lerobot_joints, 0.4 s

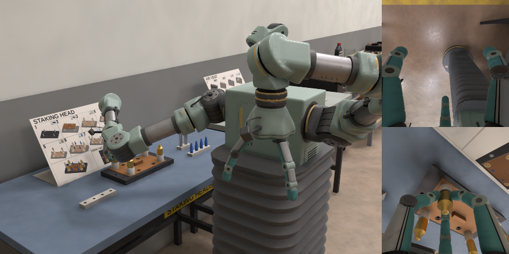R joints 58 38 87 95 53 149 165, 136 -692 78, 0 0 -100, -99 -11 0, 22, tips 0 -19 146, 16 9 146, -17 10 146. L joints 128 38 -105 89 -105 125 -53, 486 229 366, 0 0 -100, 51 -86 0, 142, tips 0 82 147, 71 -41 147, -71 -41 147. Torso joints 393. Base. Camera 1139 570 698, -74 -61 -30, -63 77 -2
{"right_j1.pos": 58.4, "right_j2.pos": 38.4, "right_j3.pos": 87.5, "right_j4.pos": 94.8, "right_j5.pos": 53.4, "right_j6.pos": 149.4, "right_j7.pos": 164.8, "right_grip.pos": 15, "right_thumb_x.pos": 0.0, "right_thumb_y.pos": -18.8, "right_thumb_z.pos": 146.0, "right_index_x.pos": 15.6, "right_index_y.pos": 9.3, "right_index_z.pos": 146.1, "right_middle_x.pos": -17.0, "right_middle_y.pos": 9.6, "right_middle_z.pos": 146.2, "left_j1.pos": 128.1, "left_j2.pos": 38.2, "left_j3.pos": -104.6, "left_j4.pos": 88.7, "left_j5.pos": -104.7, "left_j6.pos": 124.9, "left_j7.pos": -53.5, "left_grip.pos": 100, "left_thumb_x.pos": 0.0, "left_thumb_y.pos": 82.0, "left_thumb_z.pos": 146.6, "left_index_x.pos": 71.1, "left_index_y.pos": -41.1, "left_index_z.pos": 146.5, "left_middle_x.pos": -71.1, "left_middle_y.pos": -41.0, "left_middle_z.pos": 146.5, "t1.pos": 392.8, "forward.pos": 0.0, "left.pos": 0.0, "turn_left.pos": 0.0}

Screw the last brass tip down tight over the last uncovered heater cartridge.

{"right_j1.pos": 64.1, "right_j2.pos": 38.3, "right_j3.pos": 89.3, "right_j4.pos": 94.8, "right_j5.pos": 57.1, "right_j6.pos": 138.2, "right_j7.pos": 136.5, "right_grip.pos": 24, "right_thumb_x.pos": 0.0, "right_thumb_y.pos": -27.4, "right_thumb_z.pos": 146.3, "right_index_x.pos": 23.5, "right_index_y.pos": 13.6, "right_index_z.pos": 146.4, "right_middle_x.pos": -23.5, "right_middle_y.pos": 13.7, "right_middle_z.pos": 146.3, "left_j1.pos": 128.1, "left_j2.pos": 38.1, "left_j3.pos": -104.6, "left_j4.pos": 88.7, "left_j5.pos": -104.6, "left_j6.pos": 124.9, "left_j7.pos": -53.4, "left_grip.pos": 100, "left_thumb_x.pos": 0.0, "left_thumb_y.pos": 82.0, "left_thumb_z.pos": 146.6, "left_index_x.pos": 71.1, "left_index_y.pos": -41.1, "left_index_z.pos": 146.5, "left_middle_x.pos": -71.1, "left_middle_y.pos": -41.0, "left_middle_z.pos": 146.5, "t1.pos": 392.8, "forward.pos": 0.2, "left.pos": 0.0, "turn_left.pos": 0.0}
